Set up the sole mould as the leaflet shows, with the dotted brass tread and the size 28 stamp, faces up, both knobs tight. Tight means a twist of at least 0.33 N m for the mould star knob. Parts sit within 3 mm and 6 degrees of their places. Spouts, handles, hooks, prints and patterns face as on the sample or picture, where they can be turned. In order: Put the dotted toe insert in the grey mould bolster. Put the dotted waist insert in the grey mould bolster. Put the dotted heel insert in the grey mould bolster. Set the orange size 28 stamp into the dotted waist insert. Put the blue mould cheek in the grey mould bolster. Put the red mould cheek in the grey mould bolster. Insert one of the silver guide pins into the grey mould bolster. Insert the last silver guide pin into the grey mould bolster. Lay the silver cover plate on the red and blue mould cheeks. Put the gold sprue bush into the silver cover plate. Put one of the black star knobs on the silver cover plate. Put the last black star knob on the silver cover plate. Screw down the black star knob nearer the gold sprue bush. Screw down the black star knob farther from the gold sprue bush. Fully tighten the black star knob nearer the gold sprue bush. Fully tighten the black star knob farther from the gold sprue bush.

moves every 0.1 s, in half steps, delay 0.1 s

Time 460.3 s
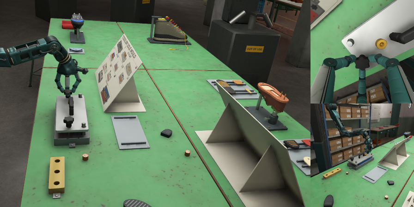C526 R414664586500600500425500434035t500473652i523513652m478513652e343614542

R500500500501398502500
R500500500500390500500t500515494i480488490m519489491
R500500500500390500500t500518493i478487488m521488489
R500500500500388500500t500520492i475485486m524486487
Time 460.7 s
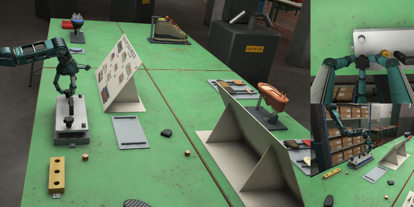C526 R414664586500600499490499401035t500474652i523513652m478513652e353609542

R500500500501388502500t500520491i474484485m525486486
R500500500500390500500t500520491
R500500500500396500500
R501500502498402501500
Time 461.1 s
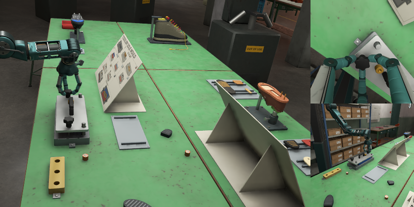C526 R414664586501600500558500418034t500474652i522513652m478513652e363600546

R499500503498416501500
R498500501500452500500
hold
hold
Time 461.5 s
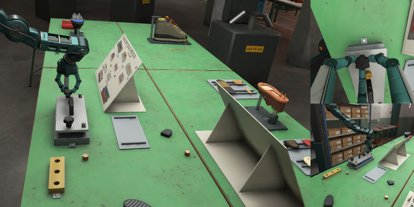C526 R414663586500600500593500463034t500474652i522513652m478513652e373586553

R498500501500500500500t500518492i477486487m523487487
Rt500508497i489493495m511494495
Rt500499500i499500500m500500501
Rt500499500i501500500m499500500
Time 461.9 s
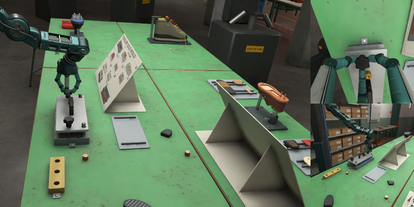C526 R414663586500600500593500463035t500474652i522513652m478513652e373585553

Rt500498500i501501500m499501500
R498500501t500498500i501501500m499501500
Rt500496500i503501500m497502500
Rt500497500
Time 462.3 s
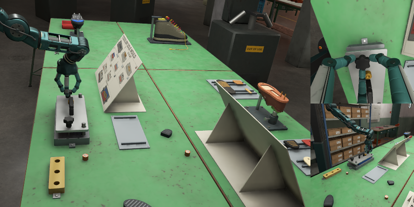C526 R414663586500600500593500463040t500471652i525514653m476514652e373586553

Ri502501499m498501499
R500500500i502501500m498501500
Rt500499500m498501500
hold
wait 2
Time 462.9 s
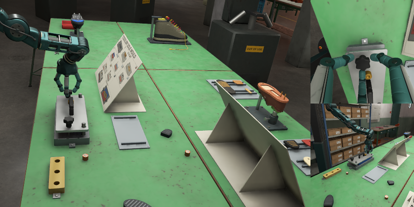C526 R414663586500600500593500463048t500468652i528516652m472516652e373586553

hold
Rt500499500
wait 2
R501484502
R503472501499502498500i501501500m499501500
R508472499504508494500
R514476496510514487500
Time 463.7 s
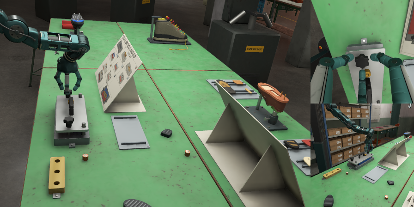C526 R414660587501600500593499463049t500467652i528516652m472516652e372588553

R520482495513520481500
R524488496514524478500
R526492495516526477500
R527494497519526478500
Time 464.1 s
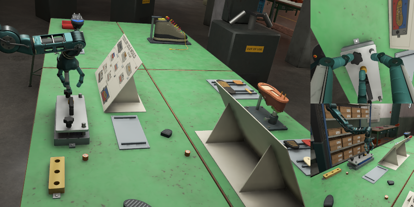C526 R419656586514599508586492450050t500467652i529517653m471517652e365598547

R527494497519526478500
R527494497519526478500
R524494496520524480500
R525494493521524479500
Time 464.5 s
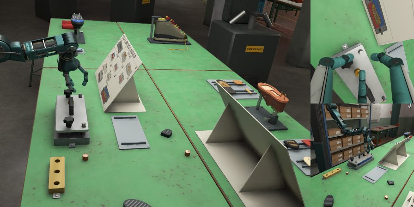C526 R425655586531594516573487433050t500467652i529517653m471517652e358605541

R525494491523524479500
R523494492523522479500
R522494490522520477500
R521492488522520477500
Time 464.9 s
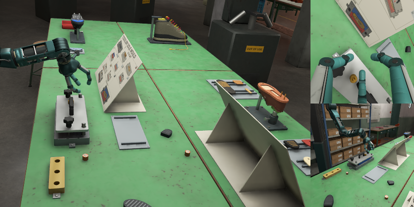C526 R431653584548584524559490420050t500467652i529517653m471517652e351612536

R519492485523520479500
R517490479525520478500
R515488469524520476500
R514488457521520479500
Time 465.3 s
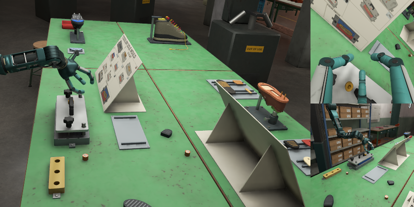C526 R435651581564570530545497411050t500467652i529517652m471517652e343616532

R516494434515522493500
R520498417507526510500
R513504417499524522500
R508506429498522529500
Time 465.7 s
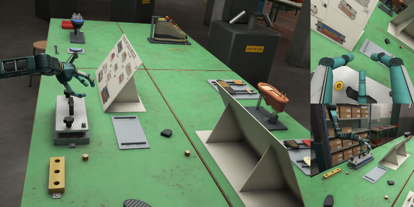C526 R439649568573564525529505404050t500467652i529517652m471517652e337619527

R503506437499522531500
R498504442499522531500
R493504444500522530500
R492502449502522530500
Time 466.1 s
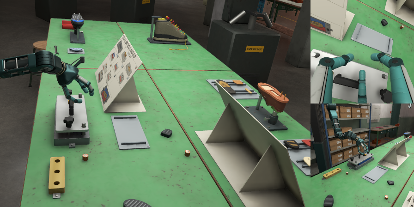C526 R440651553560579514511509401050t500467652i529517652m471517652e342617524

R491504449502524530500
R490504452502524530500
R488504453502526530500
R489502455502526530500
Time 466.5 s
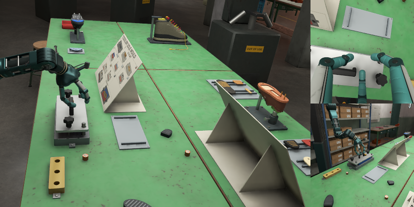C526 R437652541541591506490511401050t500467652i529517652m471517652e347615521

R489502455501526528500
R489504455501526528500
R489504455501526528500
R489504455501526526500
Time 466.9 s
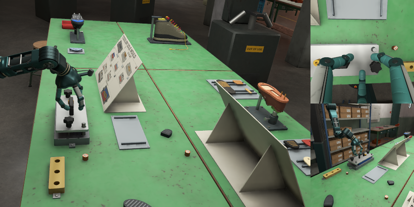C526 R434653532523597502471509405050t500467652i529517652m471517652e351613519

R487506456501526526500
R488510459502524523500
R491514471501518517500
R494516483500510511500
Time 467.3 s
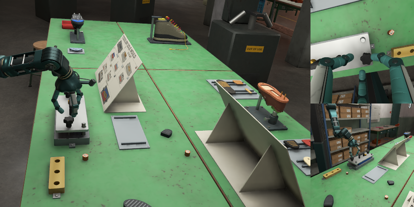C526 R431654522505600500452502412050t500467652i529517652m471517652e356610516

R499510492
hold
hold
hold
R501510502
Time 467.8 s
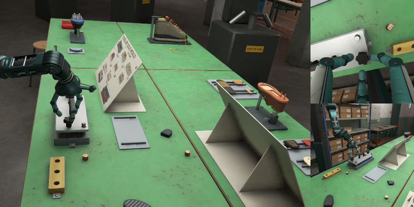C526 R430657520500600500448500414050t500467652i529517652m471517652e357609515

R500520500500498500500
R500526500
R500524500500498500500
R498516501
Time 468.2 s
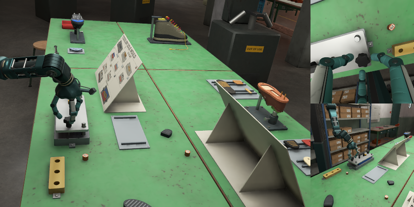C526 R430660520500600500449500414050t500467652i529517652m471517652e357609515

hold
hold
Rt500502500i498499500m502499500
Rt500504500i496497500m504498500
hold
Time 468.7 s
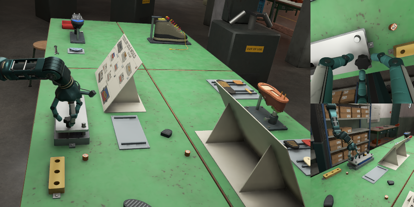C526 R430662520500600500450500414050t500467652i529517652m471517652e356609515

Rt500504500i496497500m504498500
Rt500504500i496497500m504498500
Ri496497500m504498500
Rt500504501i495497500m504498500
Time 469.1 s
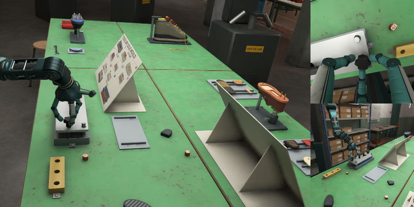C526 R430662520500600500450500414039t500472652i524514653m475514652e356609515

Rt500504501i500500499m504498500
Rt500504500i501500499m504498500
Rt500504498i493496497m505497498
Rt500511495i482490493m514492493
Rt500515493i477487489m519489489
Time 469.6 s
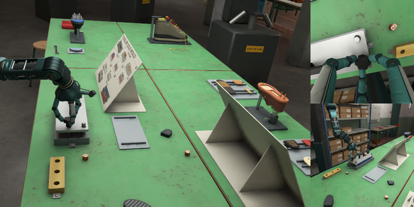C526 R430662520500600500450500414033t500476653i523513652m479512653e356609515

Ri479488490
hold
Rm518490491
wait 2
R500500500500532500500
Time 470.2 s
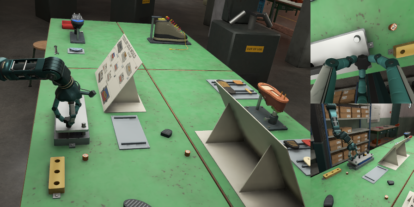C526 R430662520500600500450500414031t500477652i522512652m480512652e356609515

R500500500500566500500
R500498500500580500500t500515493i479488489m520489489
R500498500500580500500t500512495i483490492m516491492
R498500501500580500500t500504499i494496498m506497498
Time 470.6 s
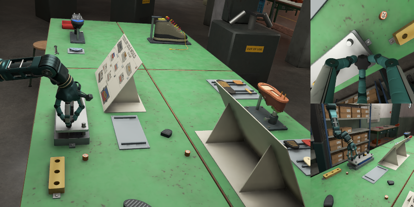C526 R430662520499600500417500445031t500477652i522512652m480512652e352612517

R498498501500574500500t500499500i501500500m499500500
R499498503499548498500t500499500m499501500
Rt500498500i501501500m498501500
R500500500t500498500i501501500m498501500
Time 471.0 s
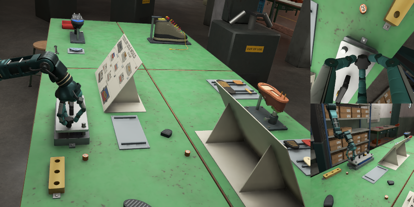C526 R430662520500600500401500485035t500475652i524514653m478513652e348614520

Rt500494500i504502500m495503500
R500500500t500494500i506503499m494503500
Rt500495500i504502500
hold
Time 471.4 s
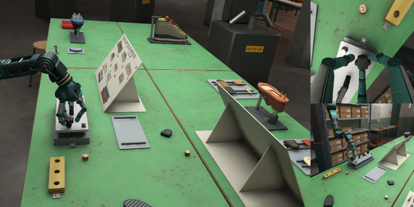C526 R431662520500600500401500484046t500469653i528516652m474515652e348614521

R500500500501482502500t500499500
R499500498501446502500
R499500498500416500500
R500500500500406500500
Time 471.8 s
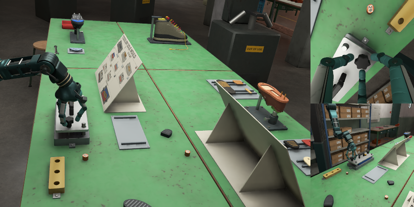C526 R430662520499600500409499460049t500467653i529517653m472516652e349614519

R502498499500404500500
R502498499500404500500
R502500499500404500500
R502500499500404500500
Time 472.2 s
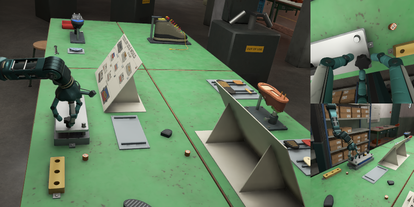C526 R430662520500600499457499410049t500467653i529517653m472516652e356609515

R500500500502404499500
R500500500502406499500
R502498499500406500500t500505500i495497500m504498500
R503498501498404501500
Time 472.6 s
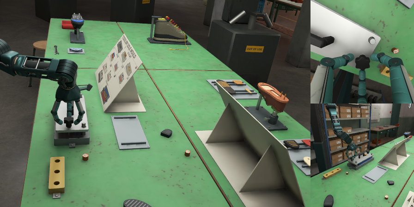C526 R430662520501600500526500403049t500467653i529517653m472516652e368599513

R501498502500422500500t500505500i495497500m504498500
R499500503501460502500t500505500i495497500m504498500
Rt500505500i495497500m504498500
Rt500505500i495497500m504498500
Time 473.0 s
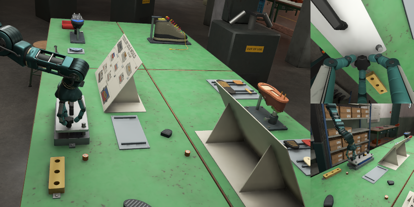C526 R431662520500600500565500424036t500474653i523513653m476514653e378587514

R500500500500500500500t500505500i499499500m500500499
R500500500t500507497i490494495m509495496
R500500500500518500500t500515493i480489489m519489490
R499500498499556498500t500518490i475486485m525486487
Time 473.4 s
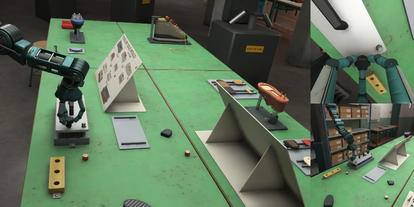C526 R431662520500600500561500421032t500477652i521512652m477513652e378588514

R499500498499584498500t500514493i480489489m520489490
R499498498500594500500t500515493i480488489m521488490
R497498499500596500500t500517492i477487487m523487488
R497498499500596500500t500519491i474485485m525486486
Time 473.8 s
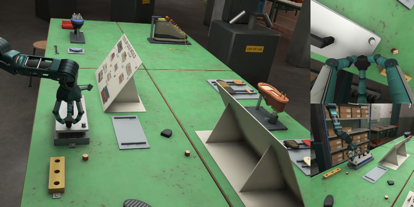C526 R431662520500600499510499400031t500477652i520512652m478513652e369598513

R498498501502596499500t500520490i473485484m526485485
R496498502501598497500
R496498502499598498500
R496498502500596500500
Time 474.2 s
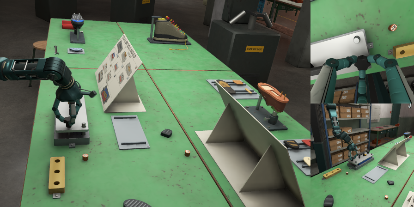C526 R431662520499600500435499424030t500477652i520512652m478513652e354610516

R496498502500596500500t500512495i484491492m515491493
R495498504499596498500t500501500i498499500m502499500
R497498503499578498500t500499500i501500500m499500500
R497498503499540498500t500499500i501501500m499501500
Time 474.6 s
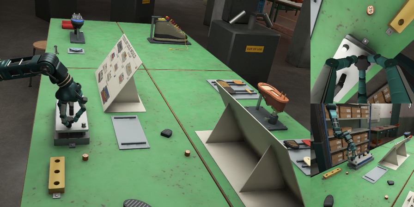C526 R431662520500600500403500474033t500476652i521512653m478513652e349614519

R497500503498512501500t500499499i501501499m498501499
R499500503t500498499i501501499m497501500
Rt500493499i506503499m494503500
Rt500492500i506504499
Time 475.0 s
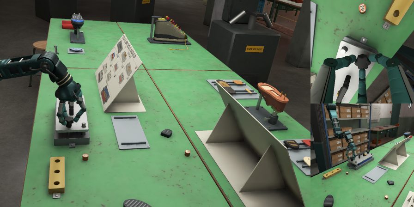C526 R430662520500600500401500485038t500474652i524514653m476514652e348614521

Rt500494501i505503500
R499500498500488500500i502501500
R499500498500452500500
R500500500500420500500
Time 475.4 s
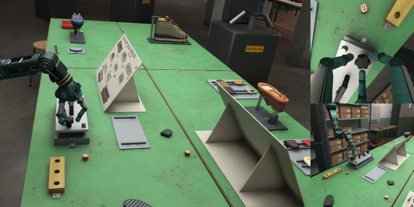C526 R430662520499600500403499477050t500466653i529517652m471517652e348614520

R502500499500406500500
R502500499500402500500
R502500499500402500500
R502500499502402499500
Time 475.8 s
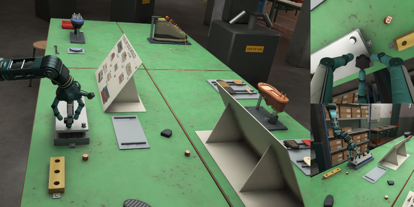C526 R430662520499600499440499420050t500466653i529517652m471517652e354611516

R502498499502402499500
R500498500500402500500
R500500500500402500500
R500500500500402500500t500504500i497498501m503499501
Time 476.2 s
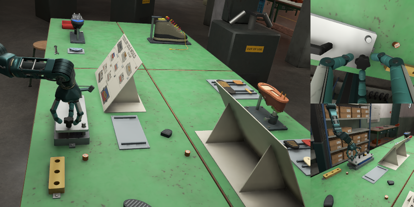C526 R430662520500600499508499400050t500466653i529517652m471517652e365602513

R503500501500404500500t500506500m503498501
R501498502500416500500i496498500m504498500
R498498501501450502500t500506500i495497500m505497500
R498500501t500505500i495497500m505497500
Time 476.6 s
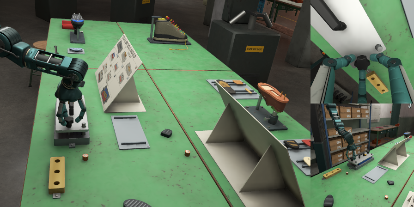C526 R430662520500600500567500426040t500473653i526515653m475515653e379586514

Rt500505500i495497500m505497500
Rt500505500i495497500m501500500
Rt500501499i497499499
R500502500499512498500t500507497i491495496m510494496
